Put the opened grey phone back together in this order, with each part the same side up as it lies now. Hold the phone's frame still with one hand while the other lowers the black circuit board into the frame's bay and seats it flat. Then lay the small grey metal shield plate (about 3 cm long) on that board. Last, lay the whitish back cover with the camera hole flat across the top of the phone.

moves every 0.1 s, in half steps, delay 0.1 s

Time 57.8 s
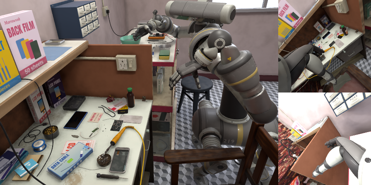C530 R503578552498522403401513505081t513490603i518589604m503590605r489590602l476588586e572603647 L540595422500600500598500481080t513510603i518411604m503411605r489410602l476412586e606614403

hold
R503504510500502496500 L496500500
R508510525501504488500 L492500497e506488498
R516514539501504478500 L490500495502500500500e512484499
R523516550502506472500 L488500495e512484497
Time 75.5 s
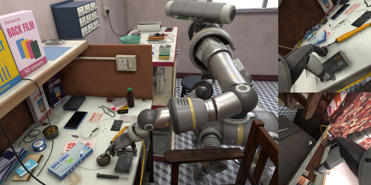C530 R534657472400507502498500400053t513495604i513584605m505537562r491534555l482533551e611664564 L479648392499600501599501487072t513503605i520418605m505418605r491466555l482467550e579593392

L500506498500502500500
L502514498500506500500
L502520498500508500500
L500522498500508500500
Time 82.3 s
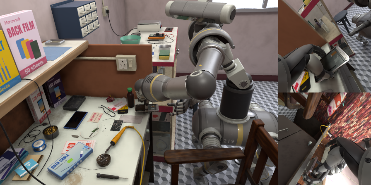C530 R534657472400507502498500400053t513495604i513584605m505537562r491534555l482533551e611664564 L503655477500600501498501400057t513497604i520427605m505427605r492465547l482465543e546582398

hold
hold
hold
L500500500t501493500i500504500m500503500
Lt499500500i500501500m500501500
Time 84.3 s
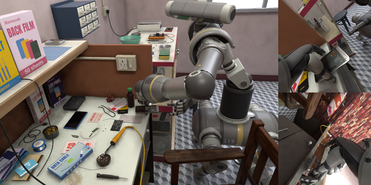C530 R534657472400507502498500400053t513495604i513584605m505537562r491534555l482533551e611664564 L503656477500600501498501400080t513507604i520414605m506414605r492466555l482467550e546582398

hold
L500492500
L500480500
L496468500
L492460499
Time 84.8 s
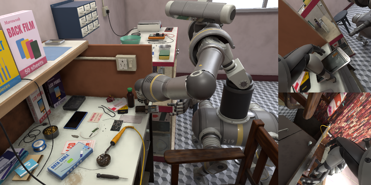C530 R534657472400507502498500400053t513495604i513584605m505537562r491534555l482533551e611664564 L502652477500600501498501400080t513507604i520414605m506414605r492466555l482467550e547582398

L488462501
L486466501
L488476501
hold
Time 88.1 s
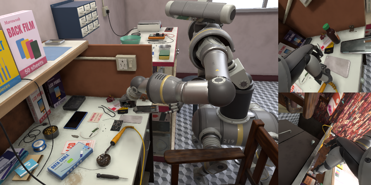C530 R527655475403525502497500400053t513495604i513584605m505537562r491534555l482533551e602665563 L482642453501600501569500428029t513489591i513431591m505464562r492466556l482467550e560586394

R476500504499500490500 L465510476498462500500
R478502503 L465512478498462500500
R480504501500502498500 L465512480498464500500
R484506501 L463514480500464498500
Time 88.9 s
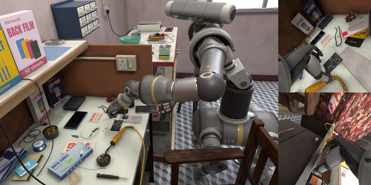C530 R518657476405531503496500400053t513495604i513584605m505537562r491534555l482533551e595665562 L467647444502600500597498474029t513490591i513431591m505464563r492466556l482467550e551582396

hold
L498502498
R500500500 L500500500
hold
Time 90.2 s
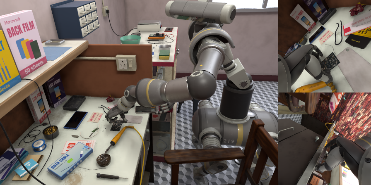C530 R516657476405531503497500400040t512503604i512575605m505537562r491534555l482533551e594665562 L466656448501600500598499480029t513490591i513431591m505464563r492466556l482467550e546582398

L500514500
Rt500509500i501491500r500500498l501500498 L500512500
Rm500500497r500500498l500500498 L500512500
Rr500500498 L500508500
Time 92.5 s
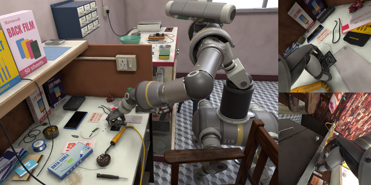C530 R516657476405531503497500400040t513504604i513574605m505538554r492535548l482535544e594665562 L466659448501600500598499480023t513485590i513435591m505464559r492466552l483466547e545582399

L500484500
L500482500
L500482500t500495499i500505499
L500482500
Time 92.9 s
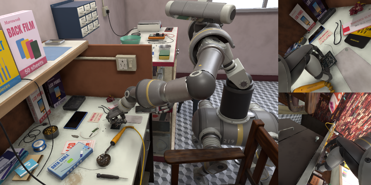C530 R516657476405531503497500400040t513504604i513574605m505538554r492535548l482535544e594665562 L466655448501600500598499480023t513485590i514436591m505464558r492466552l483466547e546582398

L500482500t501493499i501507498m500500499r499499499l500500499
L500484500
L500488500t501492499i501508498m500500498r500499498l500500498
L500492500t501491498i501509498
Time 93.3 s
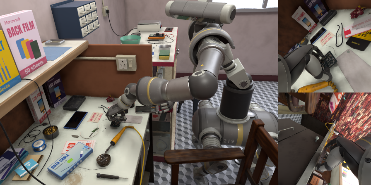C530 R516657476405531503497500400040t513504604i513574605m505538554r492535548l482535544e594665562 L466652448501600500598499480022t513485591i514436591m505463557r491465551l482466546e548582397

hold
Lt501493498i501507498r500500499
Lt500495499i500504499
hold
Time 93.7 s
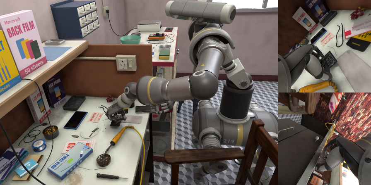C530 R516657476405531503497500400040t513504604i513574605m505538554r492535548l482535544e594665562 L466651448501600500598499480022t514485591i513436592m505464556r492465550l482466545e548582397

Li501505499m500500501r500500501l500500501
L502498502
L512482505500504500500
L524468506500508500500
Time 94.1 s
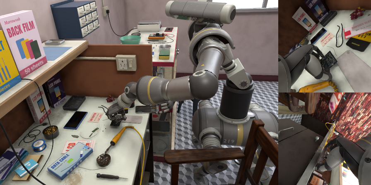C530 R516657476405531503497500400040t513504604i513574605m505538554r492535548l482535544e594665562 L467650448501600500598499479022t513485591i514436592m505464557r492465551l482466546e549582397

L530472508500518500500
L527484512500530500500
L527494514500536500500
L527498514500536500500
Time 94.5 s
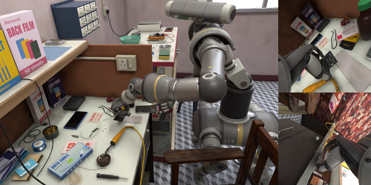C530 R516657476405531503497500400040t513504604i513574605m505538554r492535548l482535544e594665562 L473646450501600500592499460022t513485591i514436592m505463557r492465551l482466546e555584395

L525500514500536500500
L525500514498538498500
L525500512498538498500
L525500512500538500500
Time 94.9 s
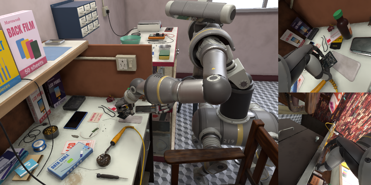C530 R516657476405531503497500400040t513504604i513574605m505538554r492535548l482535544e594665562 L479646453501600498577498436022t513485591i514436592m505463557r492465551l482466546e558585394

L525500512500538500500
L525500514500538500500
L525500514500538500500
L527500514500538498500
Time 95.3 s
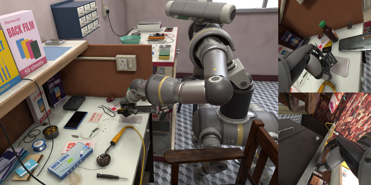C530 R516657476405531503497500400040t513504604i513574605m505538554r492535548l482535544e594665562 L485646456500600498556498417022t513485591i514436592m505463557r492465551l482466546e559585394

L527500514500538498500
L525500512500536500500
L525500512500536500500
L525500514500538500500
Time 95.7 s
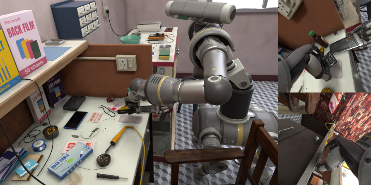C530 R516657476405531503497500400040t513504604i513574605m505538554r492535548l482535544e594665562 L490646459500600498530498405022t513485591i514436592m505463557r492465551l482466546e558585394

L525500516500538498500
L525500518498536498500
L524504528498532500500
L526508538500528500500
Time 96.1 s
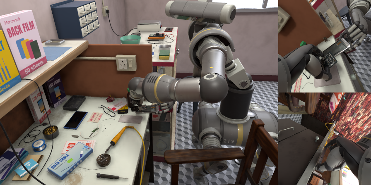C530 R516657476405531503497500400040t513504604i513574605m505538554r492535548l482535544e594665562 L496646463500600497504497400022t513485591i514436592m505463557r492465551l482466546e554583395

L521512547500520498500
L515516553500510500500e461490516
L511516553500504500500
L509512543
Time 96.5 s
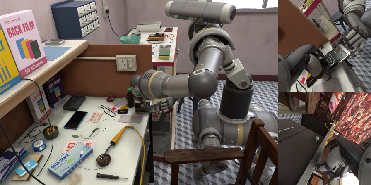C530 R516657476405531503497500400040t513504604i513574605m505538554r492535548l482535544e594665562 L500649474500600497493497400022t513485591i514436592m505463557r492465551l482466546e545580398

L504506524
hold
hold
hold
L500500500
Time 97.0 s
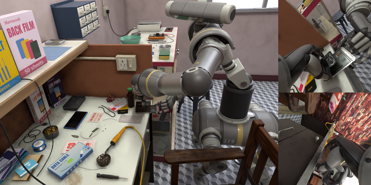C530 R516657476405531503497500400040t513504604i513574605m505538554r492535548l482535544e594665562 L500650477500600497494497400022t513485591i514436592m505463557r492465551l482466546e543580400

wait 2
L500510500
L500522498500498500500
L500524498500496500500
L500522500
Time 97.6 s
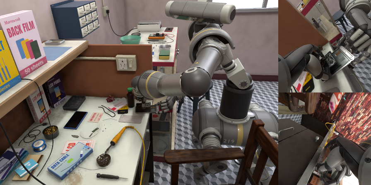C530 R516657476405531503497500400040t513504604i513574605m505538554r492535548l482535544e594665562 L500653477500600497495497400022t513485591i514436592m505463557r492465551l482466546e542580400

L500516500
L500512500
L500510500
L500510500
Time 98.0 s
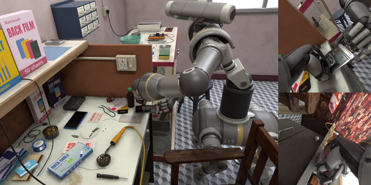C530 R516657476405531503497500400040t513504604i513574605m505538554r492535548l482535544e594665562 L500657477500600497495497400022t513485591i514436592m505463557r492465551l482466546e541580400

Rt501508500r500501500
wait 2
Lt500496499i500504499m500500502r500501501l500500501
Lt500500499i500500499m500500503r500501502l500501502
Lt499504500i499496500m500500504r500501503l500501503
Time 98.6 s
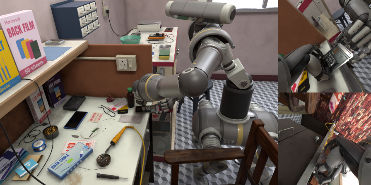C530 R516657476405531503497500400040t513504604i513574605m505538554r492536549l482535544e594665562 L500657477500600497495497400022t513485591i514436592m505464559r492466552l482466547e541580401

Lt499505500i499495500m500500504r500501503
Lt499505500i499495500r500500502
Lt500503500i499495500m500500501l500500501
Lt501501500r500500501
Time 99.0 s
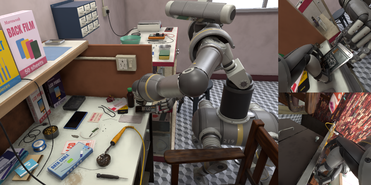C530 R516657476405531503497500400040t513504604i513574605m505538554r492536549l482535544e594665562 L500657477500600497495497400029t512490591i513432591m505464563r492466555l482467549e541580401

hold
Li500500501
Li500501500
Li500502500
hold
L500500500502498500500
L500498500504498500500
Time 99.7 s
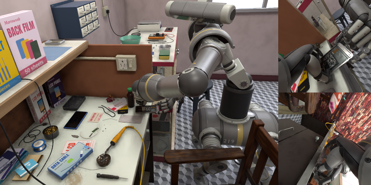C530 R516657476405531503497500400040t513504604i513574605m505538554r492536549l482535544e594665562 L500657477500600497495497400030t513490591i513431591m505464562r492467555l482467550e541580400

L502498498506500500500
L502498498506500500500
L502496498506500498500
L502496498506500498500
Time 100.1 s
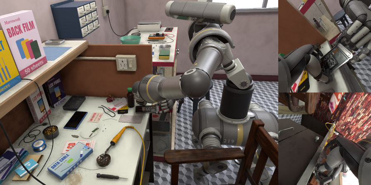C530 R516657476405531503497500400040t513504604i513574605m505538554r492536549l482535544e594665562 L500657477500600502496502400030t513490591i513431591m505464562r492467555l482467550e543581399

L502498498506498500500
L502498498506498500500
L502496500506500500500
L502496500506500500500
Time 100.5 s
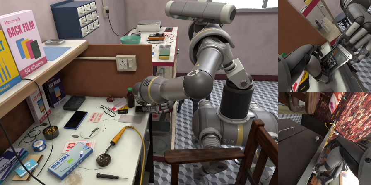C530 R516657476405531503497500400040t513504604i513574605m505538554r492536549l482535544e594665562 L501656477500600506497506400030t513490591i513431591m505464562r492467555l482467550e545582398

L502500498506500498500
L500504496504500500500
L500506498504500500500
L500508500
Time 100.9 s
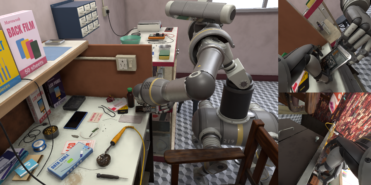C530 R516657476405531503497500400040t513504604i513574605m505538554r492536549l482535544e594665562 L501656477500600510497510401030t513490591i513431591m505464562r492467555l482467550e546583398

L500508502
L502508504
L501506508
L501506510
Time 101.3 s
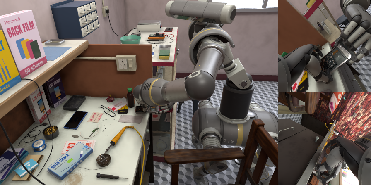C530 R517657476405531503497500400040t513504604i513574605m505538554r492536549l482535544e594665562 L501657477500599510497510401030t513490591i513431591m505464562r492467555l482467550e545582398

L501506510
L501504508
L502504506
hold
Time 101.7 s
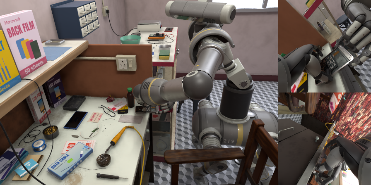C530 R517657476405531503497500400040t513504604i513574605m505538554r492536549l482535544e594665562 L501657479500599510497510401030t513490591i513431591m505464562r492467555l482467550e544582399

L502500500
Rt499509500 L500496498
L498490496496500500500
L494488496492500499500
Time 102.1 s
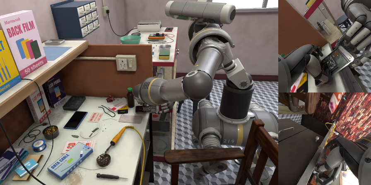C530 R516657476405531503497500400040t513504604i513574605m505538554r492536549l482535544e594665562 L501656479500599510497510401030t513490591i513431591m505464562r492467555l482467550e544582399

L492488496490500501500
L492488496488500501500
L492488496488500501500
L492490497490500499500
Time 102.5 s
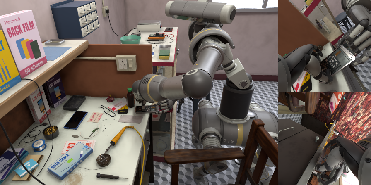C530 R516657476405531503497500400040t512504604i513574605m505538554r492536549l482535544e594665562 L500654478500600502497502400030t513490591i513431591m505464562r492467555l482467550e543580399

L494492498492500499500
hold
hold
hold
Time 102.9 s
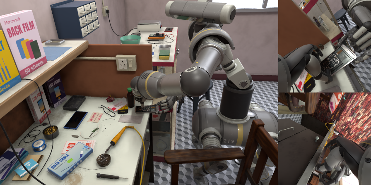C530 R516657476405531503497500400040t512504604i513574605m505538554r492536549l482535544e594665562 L499652477500600497497497400030t513490591i513431591m505464562r492467555l482467550e542579400

hold
L500500500
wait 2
Lt500496500i500503500
Lt501493500i501507500
Lt501490500i501510500
Lt501489500i501511500
Lt500499499i500502499
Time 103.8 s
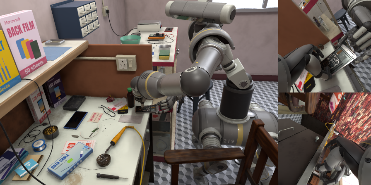C530 R516657476405531503497500400040t512504604i513574605m505538554r492536549l482535544e594665562 L499652477500600497497497400016t514481591i514441592m505464562r492467555l482467550e542579400

Lt500506500i500501500
Lt500504500i500502500
Lt500499500
hold
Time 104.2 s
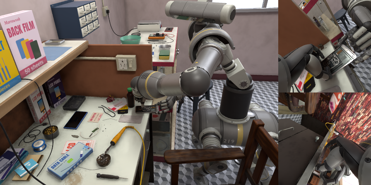C530 R516657476405531503497500400040t512504604i513574605m505538554r492536549l482535544e594665562 L499652477500600497497497400017t514483591i514444592m505464562r492467555l482467550e542579400

Rt501508500 Lt501495500
Lt501495500
Lt501495498i501505498m500500499r500499499
Lt500500499i500501500m500499500r499500500
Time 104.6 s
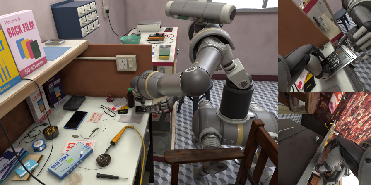C530 R516657476405531503497500400040t513504604i513574605m505538554r492536549l482535544e594665562 L499652477500600497497497400010t514477590i515445591m505464562r492466555l482467550e542579400

Lt500501500
Lt500500501i500498501m500500501r500500501
hold
L500504500i500499500
L500510500
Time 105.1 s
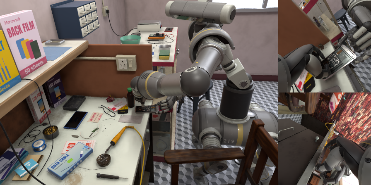C530 R516657476405531503497500400040t513504604i513574605m505538554r492536549l482535544e594665562 L499653477500600497497497400010t514477591i515445591m505463563r492466556l482467550e542579400

L500514500
L500516500
L500514500
L500514500
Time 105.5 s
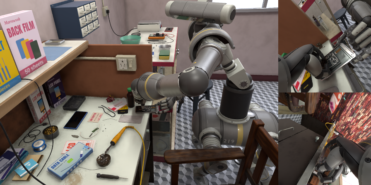C530 R516657476405531503497500400040t513504604i513574605m505538554r492536549l482535544e594665562 L499656477500600497497497400010t514477591i515445591m505463563r492466556l482467550e541580401

L500512500
L500512500
L500508500
L500504500
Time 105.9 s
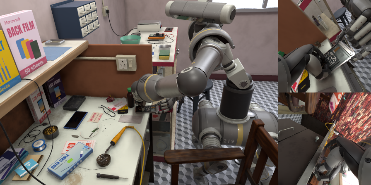C530 R516657476405531503497500400040t513504604i513574605m505538554r492536549l482535544e594665562 L499658477500600498497498400009t514477591i515445591m505464563r492466556l482467550e540580401

hold
hold
L500484494i499499502
L501462486
L498448474500496500500
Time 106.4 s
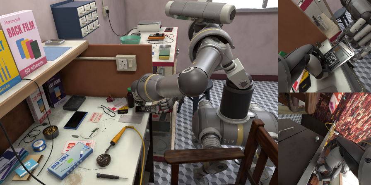C530 R516657476405531503497500400040t513504604i513574605m505538554r492536549l482535544e594665562 L499654476500600497497497400010t514477591i514444592m505464563r492466556l482467550e542580400

L492446461502490500500i500501499
L483456447504480500500
L474468438504470500500
L469480446502464498500
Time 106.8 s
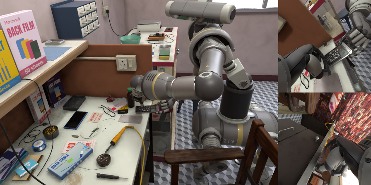C530 R516657476405531503497500400040t513504604i513574605m505538554r492536549l482535544e594665562 L495644465500600500511500401010t514477591i514445592m505464563r492466556l482467550e555584395

L468488462500464498500
L468494472500464500500
Rt499509500 L467496478500464502500
L467498480500464500500
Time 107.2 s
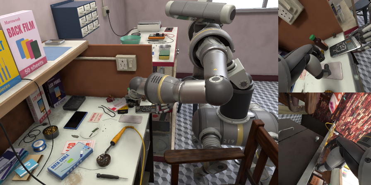C530 R516657476405531503497500400040t513504604i513574605m505538554r492536549l482535544e594665562 L488643458500600500538500408010t514477591i514445591m505464563r492466556l482467550e559586394

L467498480500462500500
L469498480498462500500
L469496480498464500500
L467496480500464502500
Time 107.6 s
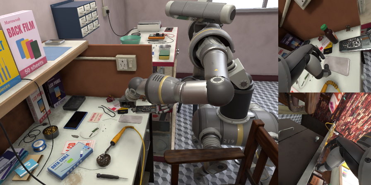C530 R516657476405531503497500400040t512504604i513574605m505538554r492536549l482535544e594665562 L481642453501600500563499422010t514477591i514445591m505464563r492466556l482467550e559586394

L467498480500464502500
L469498480500464500500
L467498480500464500500
L467500480500464500500
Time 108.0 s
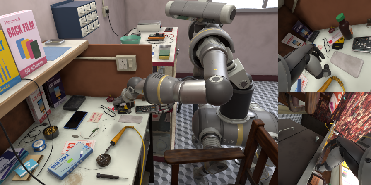C530 R516657476405531503497500400040t512504604i513574605m505538554r492536549l482535544e594665562 L474642449500600500581500442010t514477591i514445591m505464563r492466556l482467550e558585394

L467500482500464500500
L467500482500464500500
L467500482500462500500
L467502484500462500500
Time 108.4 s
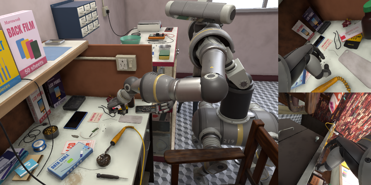C530 R516657476405531503497500400040t512504604i513574605m505538554r492536549l482535544e594665562 L467642445500600500594500467010t514477591i514445591m505464563r492466556l482467550e554583395

L465502486498464500500
L463504486498464500500e469490514
L463506486500464500500e465492514
Rt501508500 L465508486500464500500
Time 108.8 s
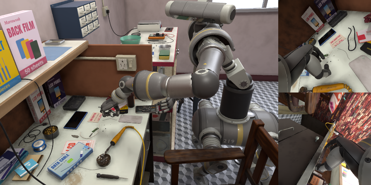C530 R516657476405531503497500400040t512504604i513574605m505538554r492536549l482535544e594665562 L459643442501600500600499494010t514477591i514445591m505464563r492466556l482467550e547580398

L463504486500462500500
L463506488500462500500
L461508487500464500500
L461508487500464500500
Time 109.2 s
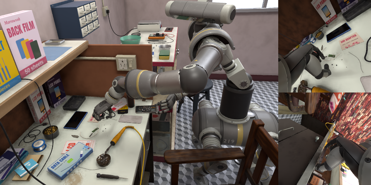C530 R516657476405531503497500400040t513504604i513574605m505538554r492536549l482535544e594665562 L451644439501600501598499522010t514477591i514445591m505464563r492466556l482467550e538577402

L461508489500464500500
L461508489500464500500
L461508489500464500500
L461508487500464500500
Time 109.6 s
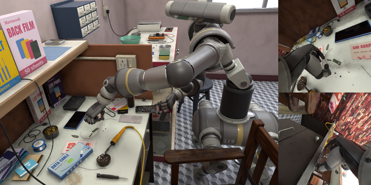C530 R516657476405531503497500400040t513504604i513574605m505538554r492536549l482535544e594665562 L442646436501600501588499548010t514477591i514445591m505464563r492466556l482467550e528575409

L461508487498464500500
L461508489498462500500
L461508489500464500500
L461508487500464500500
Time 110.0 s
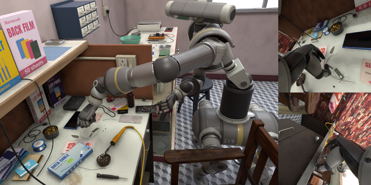C530 R516657476405531503497500400040t513504604i513574605m505538554r492536549l482535544e594665562 L433648434501600501571499570010t514477591i514445591m505464563r492466556l482467550e518575418

L461508487500464500500
L463508490500466500500
L467508490500468498500
L472506492500474500500
